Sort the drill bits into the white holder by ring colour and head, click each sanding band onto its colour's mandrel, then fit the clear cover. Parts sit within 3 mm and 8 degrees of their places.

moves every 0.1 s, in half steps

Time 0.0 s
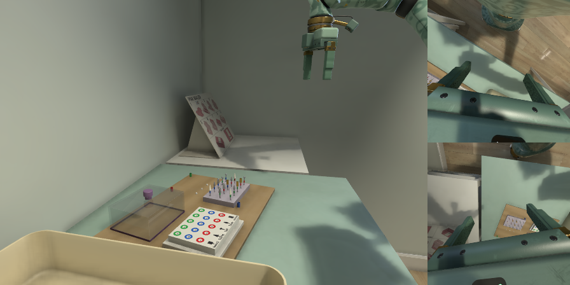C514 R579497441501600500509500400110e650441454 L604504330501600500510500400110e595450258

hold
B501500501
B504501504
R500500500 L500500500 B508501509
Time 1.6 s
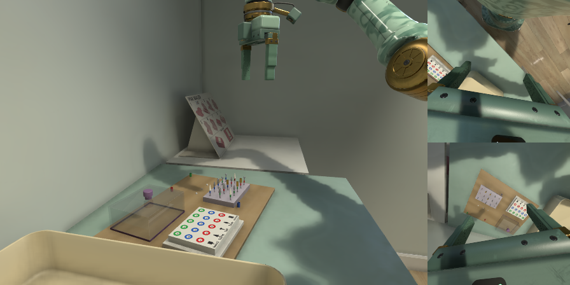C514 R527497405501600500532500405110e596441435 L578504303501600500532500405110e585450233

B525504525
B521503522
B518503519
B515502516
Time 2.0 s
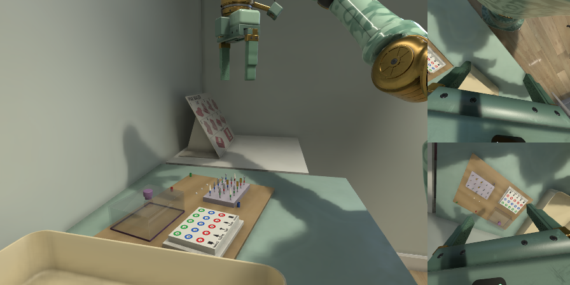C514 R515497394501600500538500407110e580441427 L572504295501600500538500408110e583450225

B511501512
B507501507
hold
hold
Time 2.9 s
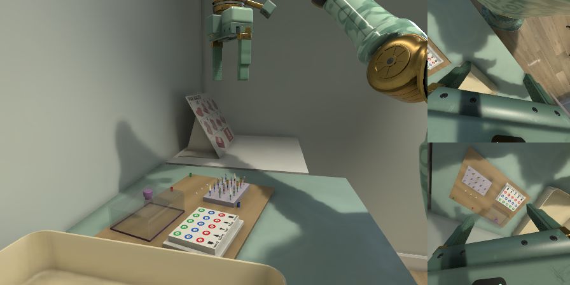C514 R511497390501600500539500408110e575441424 L570504293501600500540500408110e582450222

R501520504500500500460
R499546508500500500460
R496576513500500500460
R496594517500500500460
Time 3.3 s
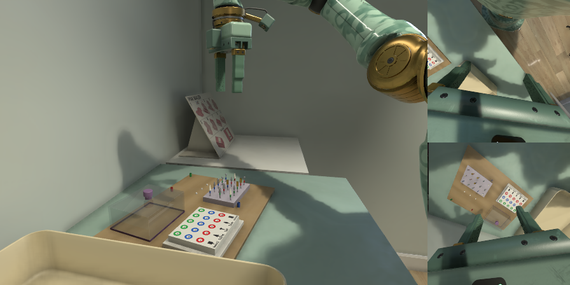C514 R511506392501600500539500408070e573445428 L570504293501600500540500408110e582450222

R496604517500500500460
R496606517500500502461
R496606517e480562531
R496606517e480562527
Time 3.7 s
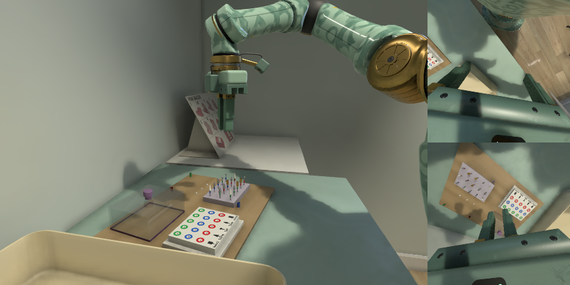C514 R510528395500600500539500408017e569457434 L570504293501600500540500408110e582450222

R496604517e479558519
R496602517
R496586515
R498568512
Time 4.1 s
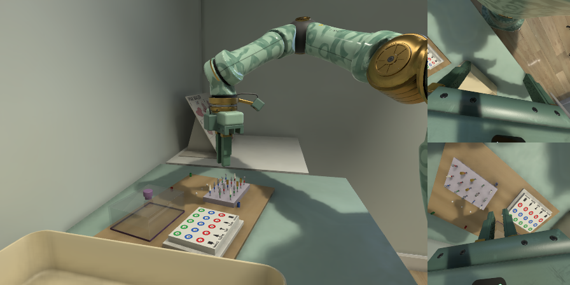C514 R509549399501600500539500408017e564468437 L570504293501600500540500408110e582450222

R499544508
R501524504
R500508502
hold
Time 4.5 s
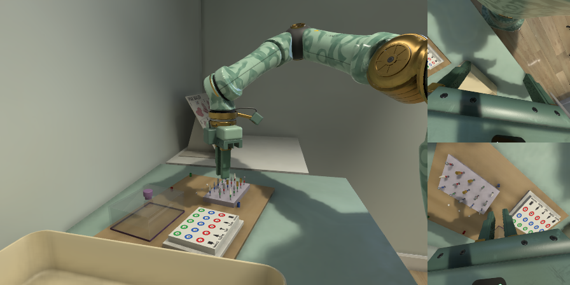C514 R509556400500600500539500408017e563471438 L570504293501600500540500408110e582450222

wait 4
R502498500
hold
hold
hold
R510498517
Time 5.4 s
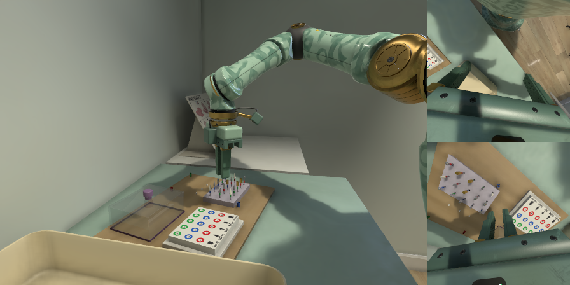C514 R509556400500600500539500408017e563471438 L570504293501600500540500408110e582450222

R523502535
R536518553
R541534563
R542534565
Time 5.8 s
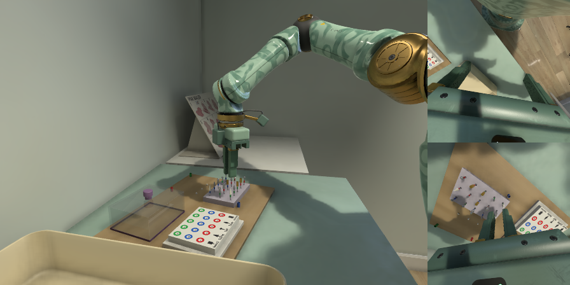C514 R515559410500600500539500408017e569465438 L570504293501600500540500408110e582450222

R539528559
R526532539500500500500
R510540515
R500538502
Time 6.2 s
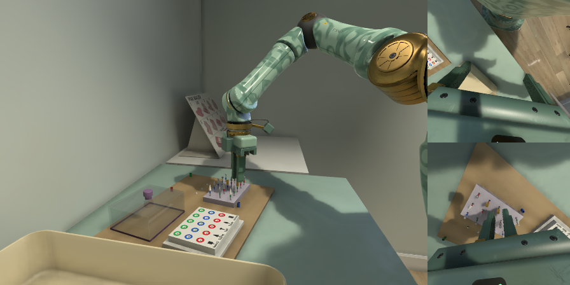C514 R520567418500600499539500408017e572465439 L570504293501600500540500408110e582450222

R500526498
R500512498
hold
hold
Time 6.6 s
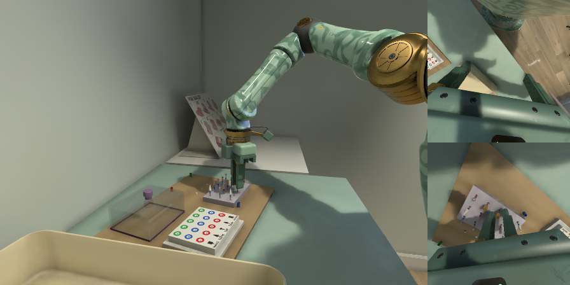C514 R520570418500600500539500408017e570467439 L570504293501600500540500408110e582450222

hold
R502498500500500500483
hold
hold
hold
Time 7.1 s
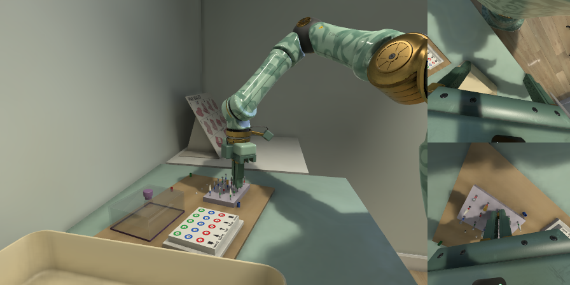C514 R520570418500600500539500408005e570467439 L570504293501600500540500408110e582450222

R500488500
R500468500
R497444496e524476497
R494428489
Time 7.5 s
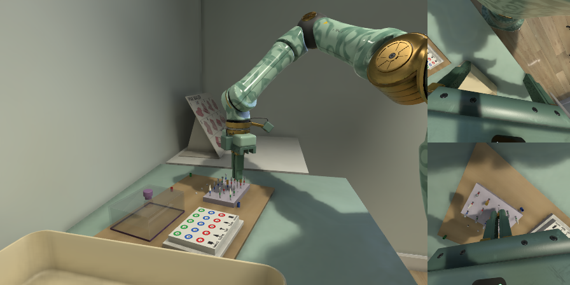C514 R520562417500600500539500408005e573464438 L570504293501600500540500408110e582450222

R481428466
R461442439
R448466419
R443486413
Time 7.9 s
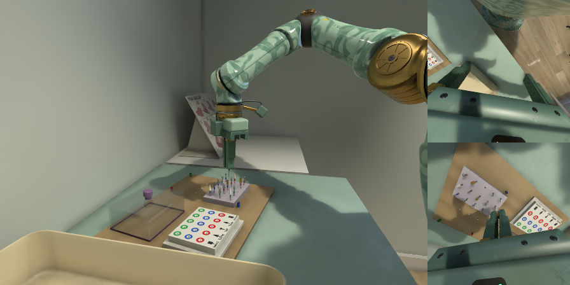C514 R512552404501600500539500408005e569463437 L570504293501600500540500408110e582450222

R446496417
R450500422e436594501
R457500427498500500500e442652504
R464500445e459698496
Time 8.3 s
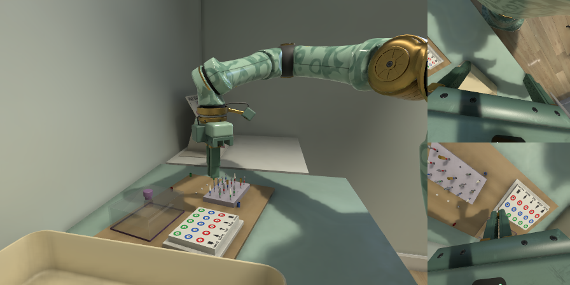C514 R502552388501600500539499408005e556484437 L570504293500600500540500408110e582450222

R468500458e462676473
R472500460e460616461
R471494454502500502500e455566456
R465498440
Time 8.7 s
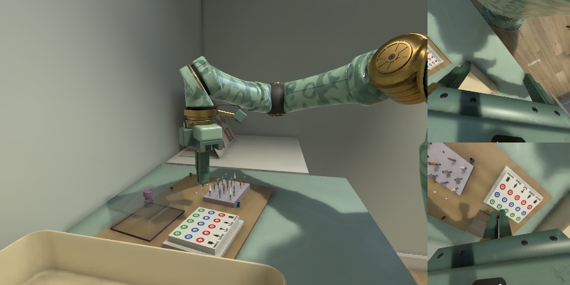C514 R496552380501600500539500408005e548511431 L570504293500600500540500408110e582450222

R453500426
R448508421
R451518424
R466532448
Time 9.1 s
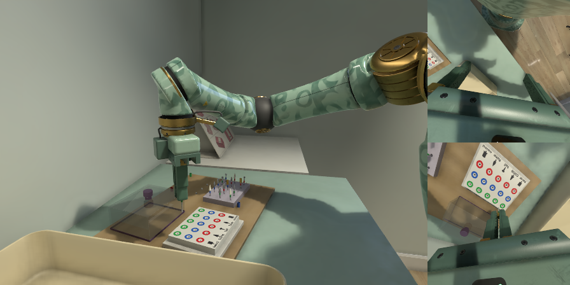C514 R487554365501600500539500408005e535519415 L570504293501600500540500408110e582450222

R484542474e493540467
R497536494e506534485
R500522500
hold
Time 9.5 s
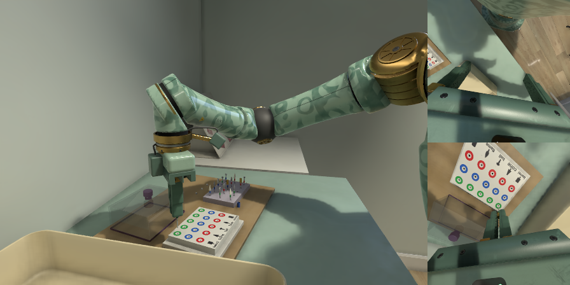C514 R484561362500600500539500408005e534525411 L570504293501600500540500408110e582450222

hold
hold
R502502502
R500506502
R500508502
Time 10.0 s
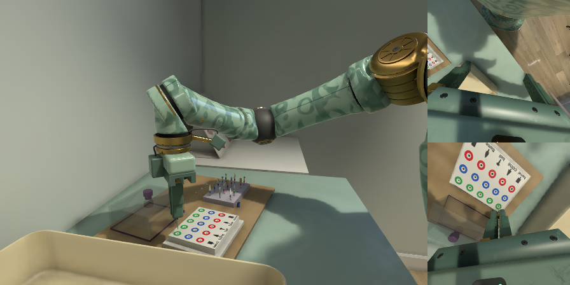C514 R485561362500600500539500408005e534526411 L570504293501600500540500408110e582450222

R500510500
R502512500
R502512500
R500510500
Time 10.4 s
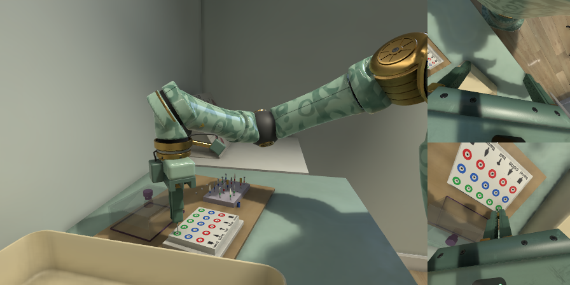C514 R484564362500600500539500408005e535527410 L570504293501600500540500408110e582450222

R500510500
R502512500
R502512500
R502508500
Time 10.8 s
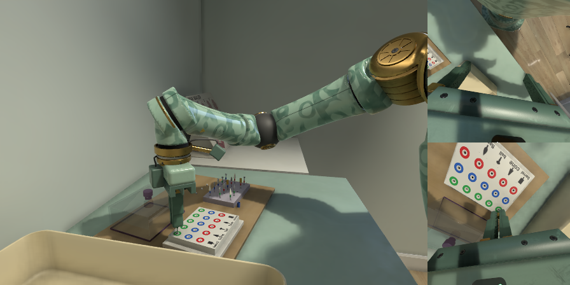C514 R484566362500600500539500408005e536529410 L570504293501600500540500408110e582450222

R500504500
hold
hold
R502498502500500500512
